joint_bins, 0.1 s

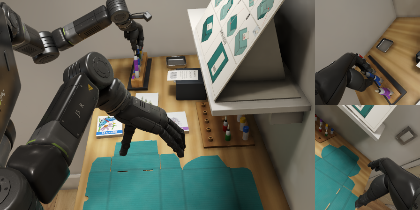R joints 89 60 -78 133 61 -87 72, 407 -199 262, 0 0 -100, 100 0 0, 96, tips 15 -12 123, 21 106 124, 4 106 125, -13 107 122, -28 104 102. L joints 12 51 10 103 18 -100 60, 406 567 144, 0 0 -100, -40 -92 0, 10, tips 16 -34 124, 24 -59 125, 6 -59 125, -10 -42 59, -21 -41 54. Torso joints 314. Base. Camera 384 -882 807, 5 84 -54, 99 -9 -5

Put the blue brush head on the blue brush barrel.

128 128 128 128 128 128 128 255 128 128 128 128 128 128 128 128 128 128 128 128 128 128 128 126 129 127 127 129 130 130 0 128 128 128 128 128 128 128 128 128 128 128 128 128 128 128 128 128 128 128
